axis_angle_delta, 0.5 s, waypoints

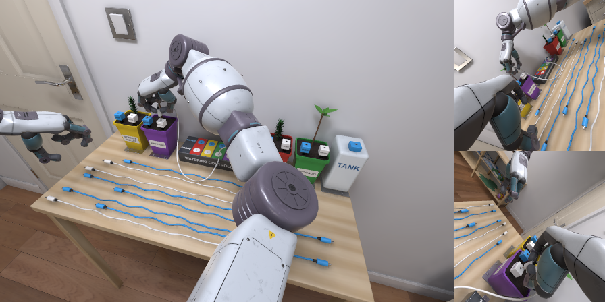R 904 85 198, 28 13 -95, -19 98 8, 0, tips 23 45 133, 27 72 136, 9 57 78. L 670 246 170, 24 0 -97, -78 59 -20, 35, tips 23 -20 140, 23 -96 141, 9 -54 92. Base. Camera 325 -297 578, 74 17 -65, 25 -97 2

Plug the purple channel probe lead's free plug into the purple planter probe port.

right position: 0.0 0.0 -1.9; rotation: 0.26 -0.97 0.04 0.6; thumb: 0.3 1.3 -0.6; index: 0.3 -1.3 -0.7; middle: 0.0 -0.1 0.1
left position: 0.0 0.0 0.0; thumb: 0.0 0.0 0.0; middle: 0.0 -0.1 0.0
